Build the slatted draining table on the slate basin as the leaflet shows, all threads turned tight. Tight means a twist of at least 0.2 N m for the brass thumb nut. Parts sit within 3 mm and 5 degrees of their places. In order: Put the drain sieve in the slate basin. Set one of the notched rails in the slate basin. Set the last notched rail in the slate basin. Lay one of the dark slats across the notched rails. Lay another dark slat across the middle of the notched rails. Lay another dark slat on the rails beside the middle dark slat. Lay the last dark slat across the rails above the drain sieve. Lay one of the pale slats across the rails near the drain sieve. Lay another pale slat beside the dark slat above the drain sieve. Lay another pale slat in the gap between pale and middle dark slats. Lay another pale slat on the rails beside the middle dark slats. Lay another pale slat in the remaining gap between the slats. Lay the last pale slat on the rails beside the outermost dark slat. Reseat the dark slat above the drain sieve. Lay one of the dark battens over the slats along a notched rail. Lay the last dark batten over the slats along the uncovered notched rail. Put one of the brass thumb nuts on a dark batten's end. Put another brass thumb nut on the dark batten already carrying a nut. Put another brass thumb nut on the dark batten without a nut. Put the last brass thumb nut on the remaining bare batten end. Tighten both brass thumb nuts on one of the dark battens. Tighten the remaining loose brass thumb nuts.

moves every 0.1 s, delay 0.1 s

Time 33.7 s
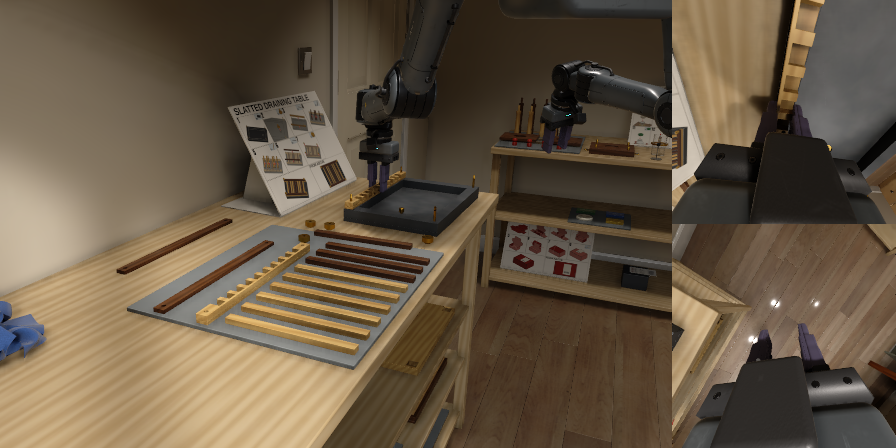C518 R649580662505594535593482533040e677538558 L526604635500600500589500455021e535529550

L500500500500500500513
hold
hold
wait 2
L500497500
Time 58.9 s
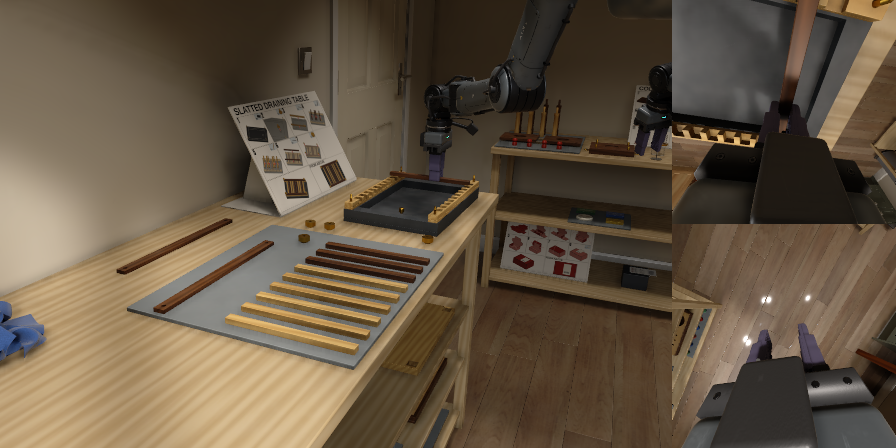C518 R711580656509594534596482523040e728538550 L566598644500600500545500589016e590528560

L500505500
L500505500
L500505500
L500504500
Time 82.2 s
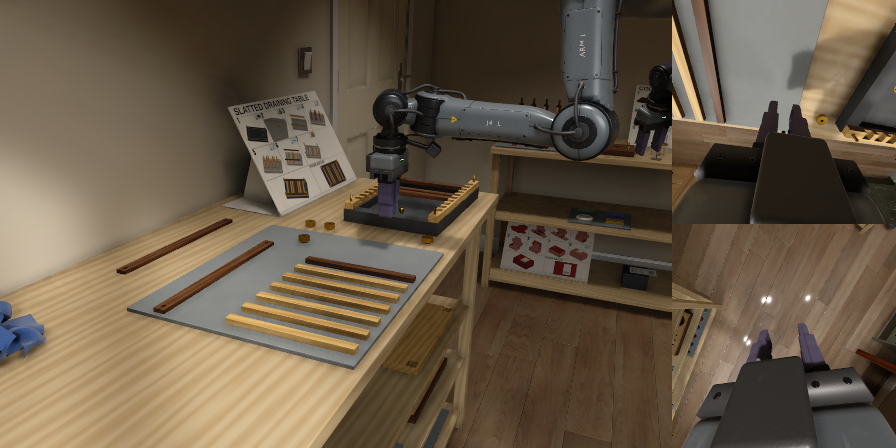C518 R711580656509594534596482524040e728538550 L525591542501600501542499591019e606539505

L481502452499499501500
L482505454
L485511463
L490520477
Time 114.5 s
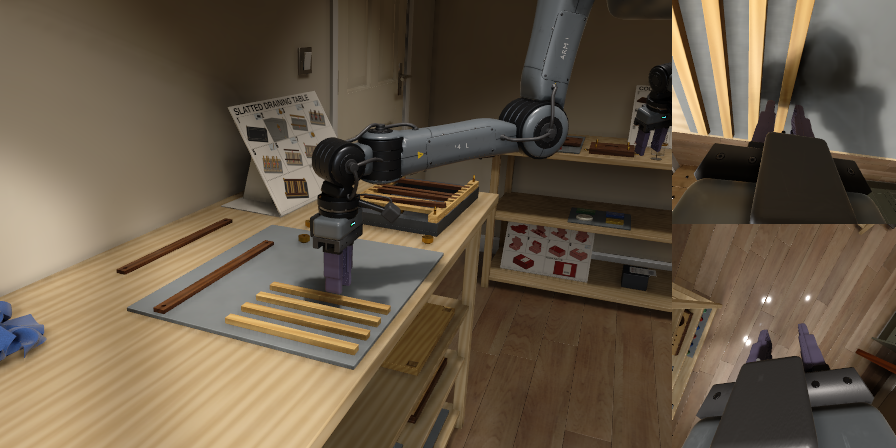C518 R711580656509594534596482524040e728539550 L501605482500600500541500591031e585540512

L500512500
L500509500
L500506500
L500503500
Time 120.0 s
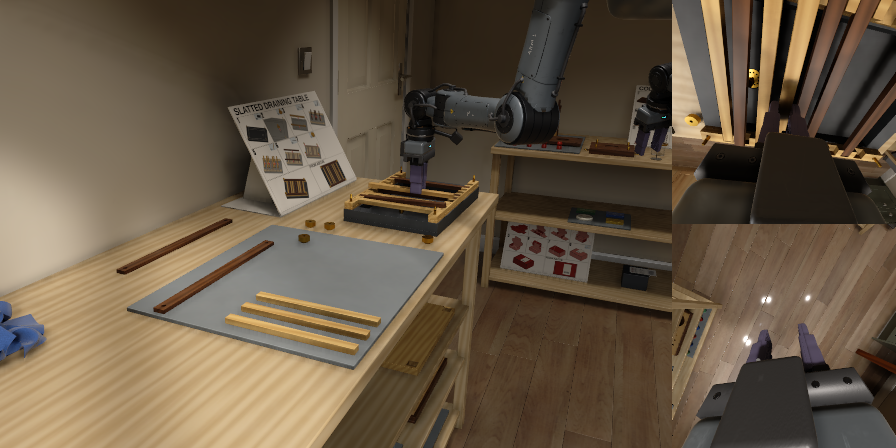C518 R711580656509594534596482523040e728539550 L549598611500600500545500589016e588539532

L500503500
L500504500
L500505500
L500506500
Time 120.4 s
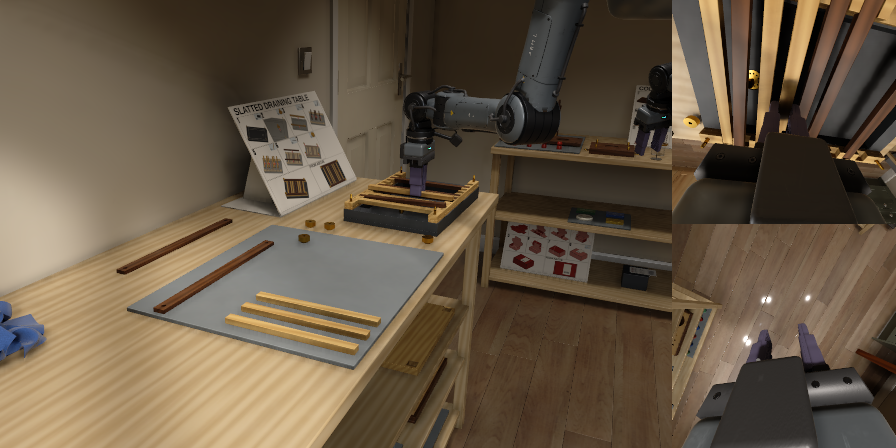C518 R711580656509594534596482523040e728539550 L549599611500600500545500589016e588539532

L500505500
L500504500
L500503500
L500503500
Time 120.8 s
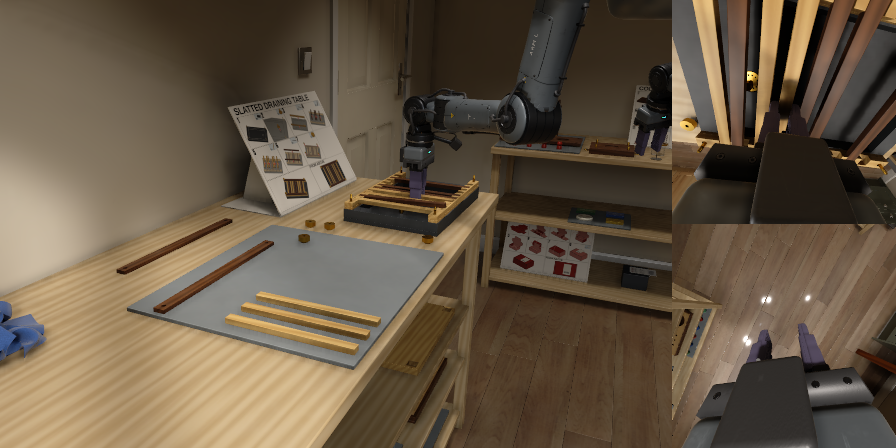C518 R711580656509594534596482523040e728539550 L549601611500600500545500589016e589539532

L500503500
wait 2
L500501500500500500510
L500501500500500500503
L500500500
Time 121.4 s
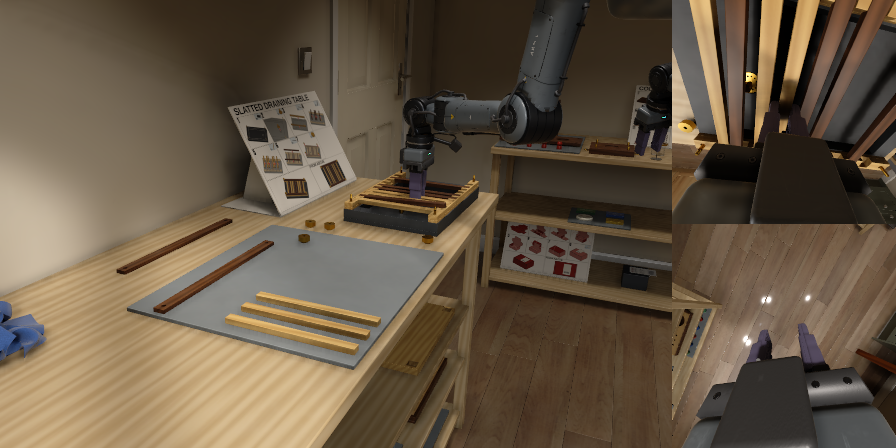C518 R711580656509594534596482524040e728539550 L549602611500600500545500589016e590539533

L500496500
L500491499
L498482495
L496477490
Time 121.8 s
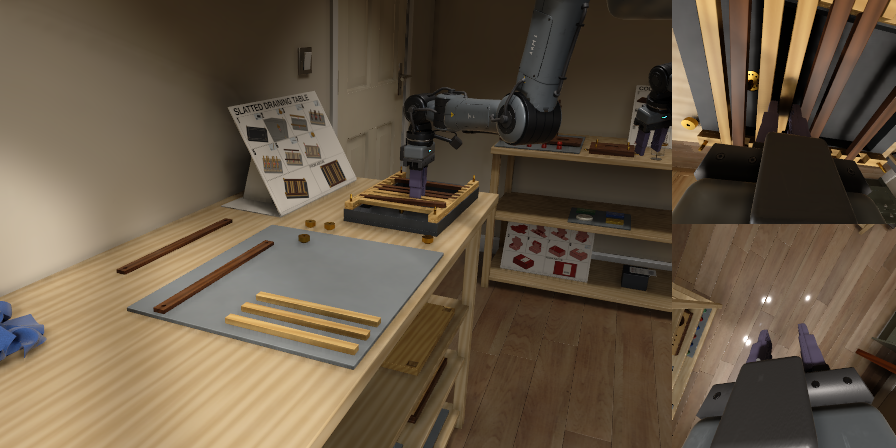C518 R711580656509594534596482524040e728539550 L549599611500600500545500589019e589539532

L490480478
L486486465
L483493456
L481498453500499500500
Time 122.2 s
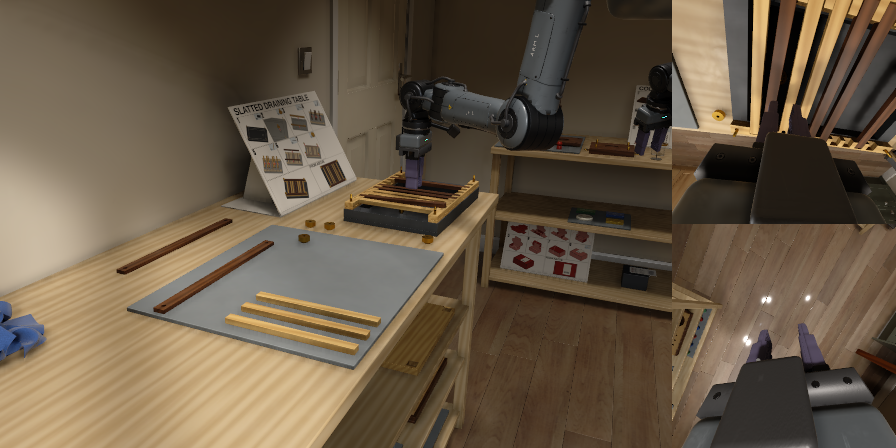C518 R711580656509594534596482524040e728539550 L545591599500600500545500589019e587540523

L481500453
L481501453499499500500
L480501452
L481500452
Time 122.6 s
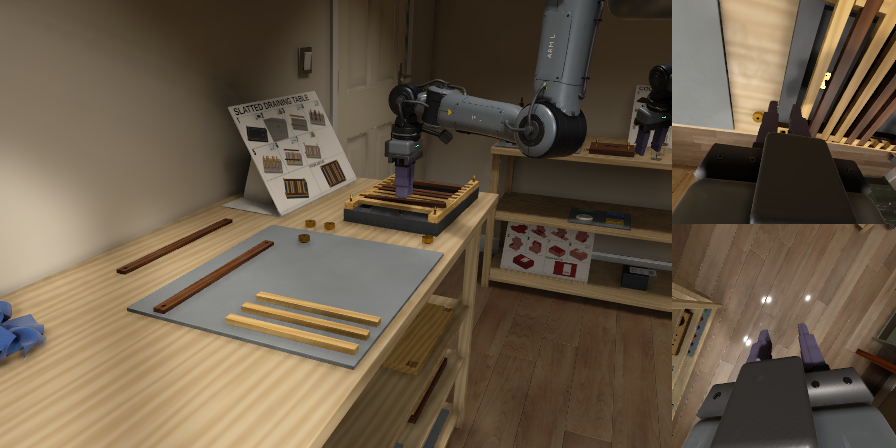C518 R711580656509594534596482524040e728539550 L537591578500600500544500590019e592540510

L481500453
L481501453500499500500
L480500453
L481500452
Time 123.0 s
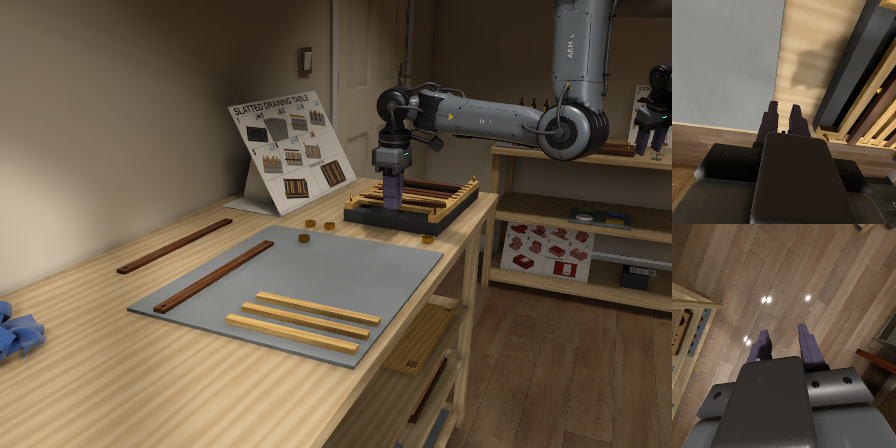C518 R711580656509594534596482524040e728539550 L528591556500600501543499590019e600540505

L481500452
L480500453
L480500453499499500500
L480500453
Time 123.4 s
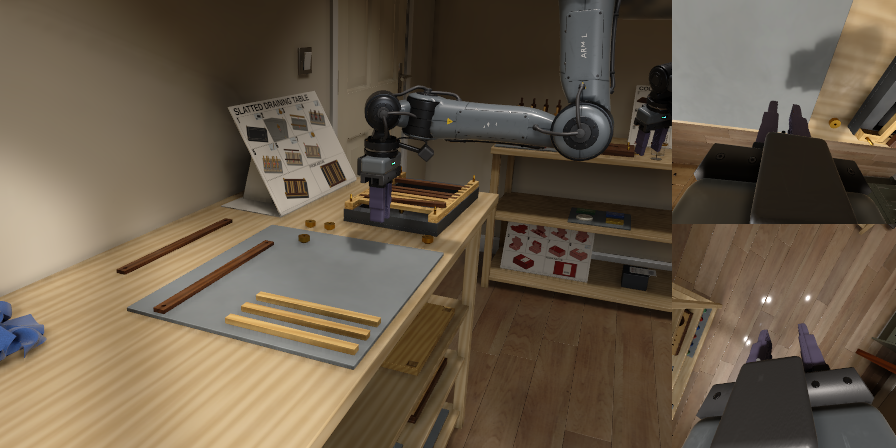C518 R711580656509594534596482524040e728539550 L520591535500600501543499590019e605540507

L480500453
L481500453
L480500452
L480500452
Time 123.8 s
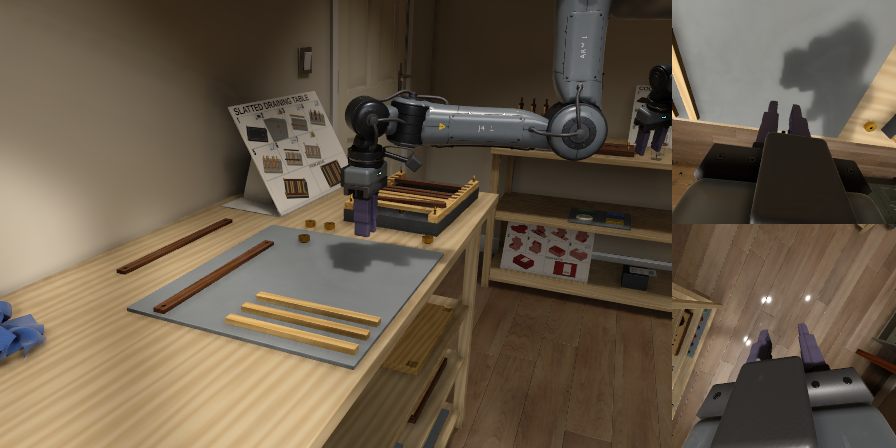C518 R711580656509594534596482524040e728539550 L512591514501600500542499591019e602540510

L481500453500499500500
L481500453
L480500453499499501500
L480500453
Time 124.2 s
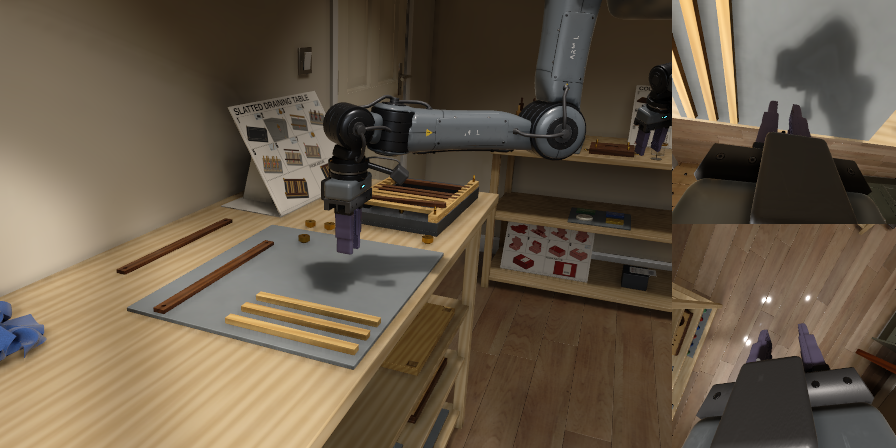C518 R711580656509594534596482524040e728539550 L504592492501600501542499591019e593540512

L482503456
L484507461
L490516473
L495523486500499500500
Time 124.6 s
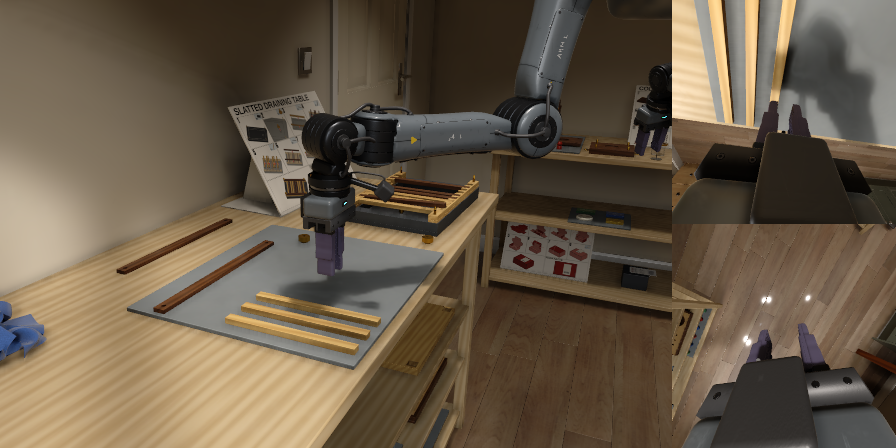C518 R711580656509594534596482524040e728539550 L497594474500600500541500591019e581539508

L498521495
L499513499
L500505500
hold
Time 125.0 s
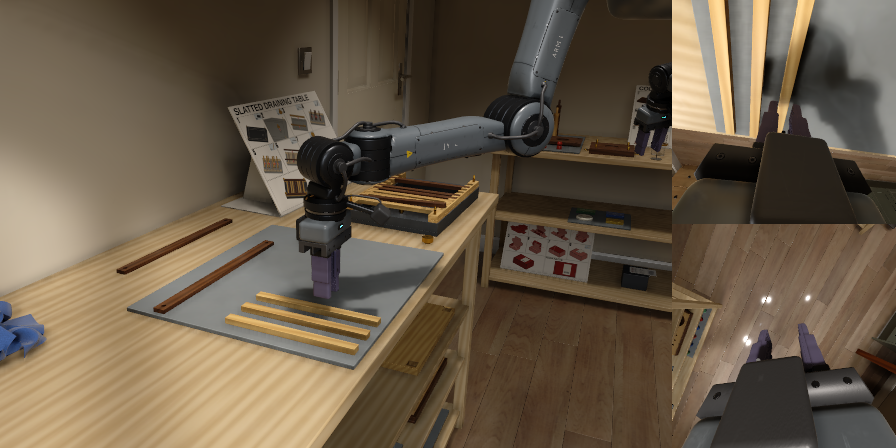C518 R711580656509594534596482524040e728539550 L496602472500600501541499591019e578538508

L500500500
hold
L500501500500500500512
L500504500
L500507500
L500509500
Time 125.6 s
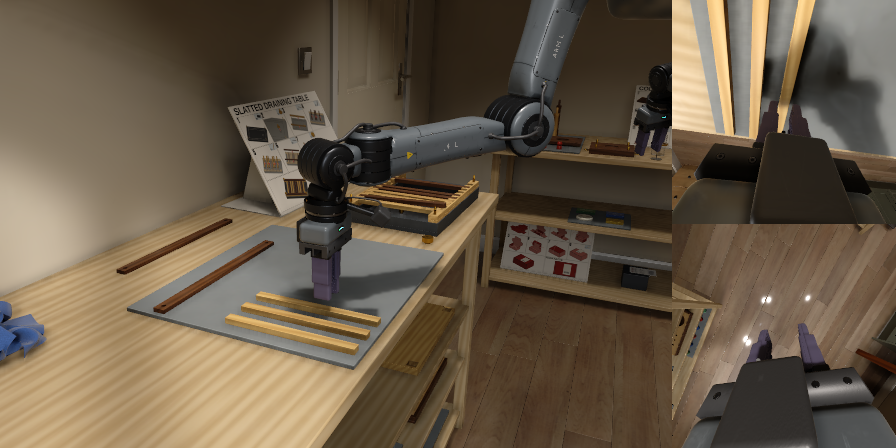C518 R711580656509594534596482524040e728539550 L496603472500600500540500591023e578538509

L500511500
L500512500
L500512500
L500510500
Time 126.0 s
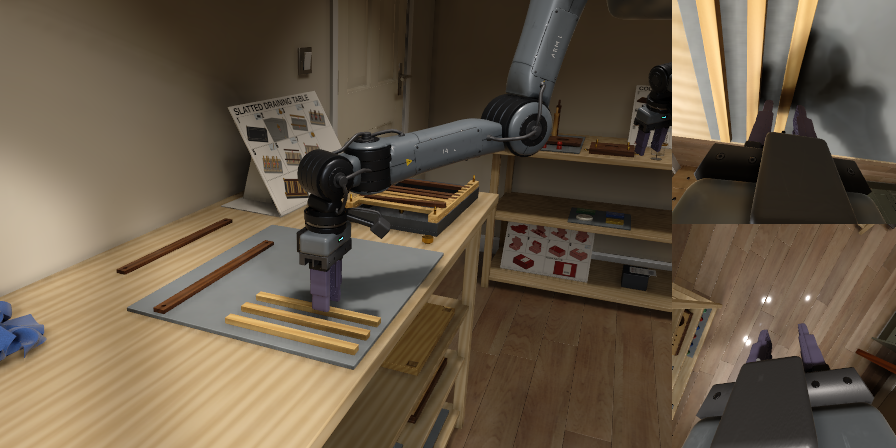C518 R711580656509594534596482524040e728539550 L496607472500600501540499591031e577538509

L501507500
L500503500
hold
hold
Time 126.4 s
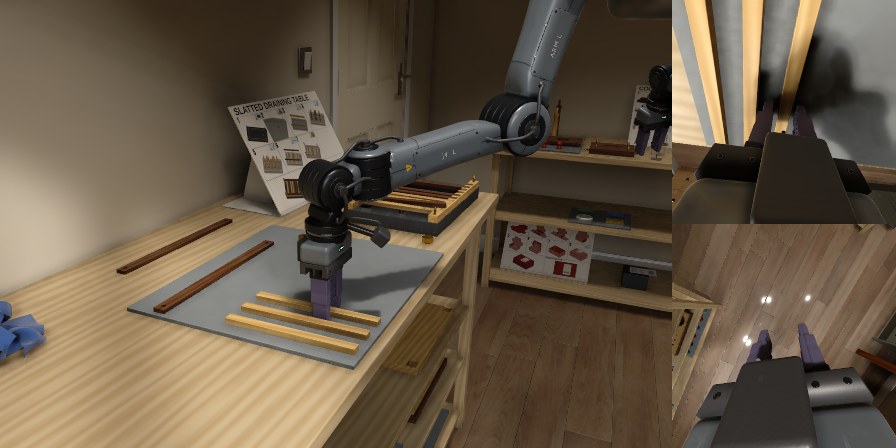C518 R711580656509594534596482523040e728539550 L496611472500600500540500591031e576538509

hold
L500501500500500500481
hold
L500500500
hold
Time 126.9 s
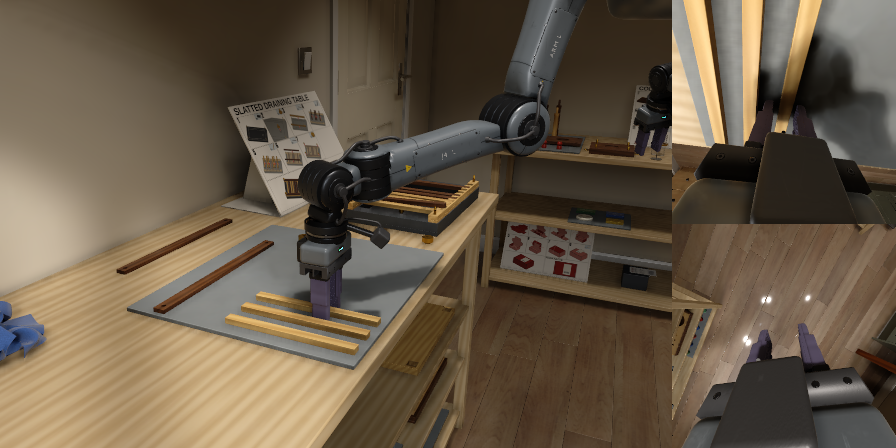C518 R711580656509594534596482524040e728539550 L496611472500600500540500591031e576538509

hold
hold
L501499500
L500496500500500500495
L500490500
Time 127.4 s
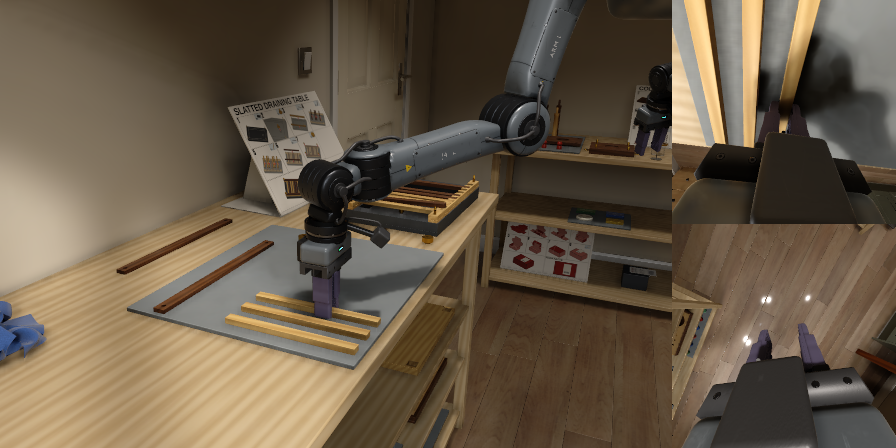C518 R711580656509594534596482523040e728539550 L496610472500600500540500591016e576538509

L499481500
L500473501
L503466506499500500500
L506464515
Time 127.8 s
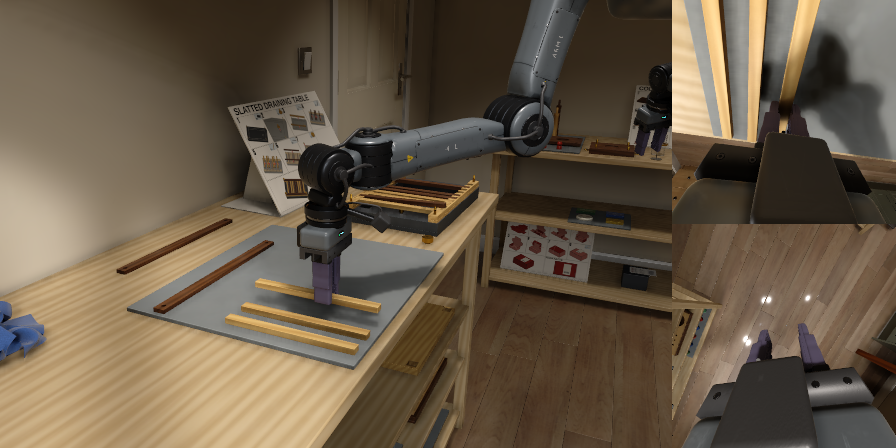C518 R711580656509594534596482523040e728539550 L496603472500600500541500591016e578538509

L512475528500501501500
L516487539
L520496547
L521499549
